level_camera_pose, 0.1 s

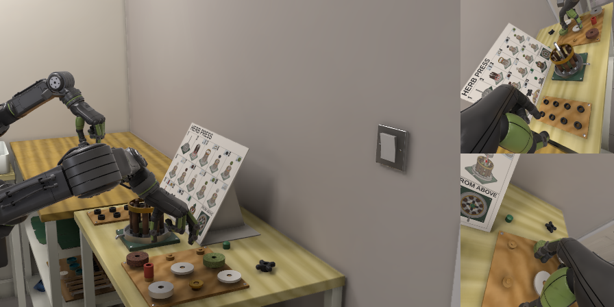R -142 544 1292, -2 100 0, 100 2 4, 77, tips 15 1 125, 24 93 126, 6 93 125, -10 40 66, -21 39 60. L -437 400 1687, 0 100 0, -95 0 32, 12, tips 15 -28 124, 15 -66 126, 7 -43 74, -10 -40 66, -21 -39 60. Base. Camera 614, 0 24 97, 100 0 0
R464636573498600500600502504077t500500500i500500500m500500500r500500500l500500500 L391600672500600500405500532012t500500500i500500500m500500500r500500500l500500500 B500500500

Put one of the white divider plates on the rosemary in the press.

R468640565498600500599502488077r500500499 L391600672500600500405500532011
